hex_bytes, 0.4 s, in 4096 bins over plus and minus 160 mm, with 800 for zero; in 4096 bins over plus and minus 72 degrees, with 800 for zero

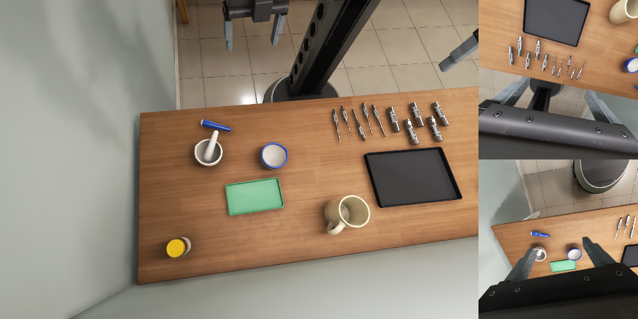R 48 376 397, 2 100 -5, 98 -1 20, 91. L 494 337 326, 0 100 0, -99 0 -12, 110. Camera 647, 5 95 31, 100 -5 0

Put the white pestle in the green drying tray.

75266499C81C5F45175B88017FC8008008007FF000
